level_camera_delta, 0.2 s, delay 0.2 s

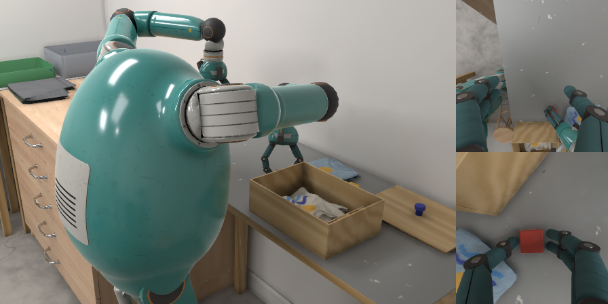R 166 648 1345, -3 97 -26, -99 1 17, 45, tips 0 -31 146, 12 31 146, -12 30 146. L -41 480 1466, 0 100 0, 85 0 53, 105, tips 0 62 146, 12 -60 147, -12 -61 147. Base. Camera 677, 0 40 92, 100 -1 0

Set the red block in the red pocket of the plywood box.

R500503499500500500501t500500499i500499500m500500500 L500500500500500500501t500500500i500499500m500500500 B500500500
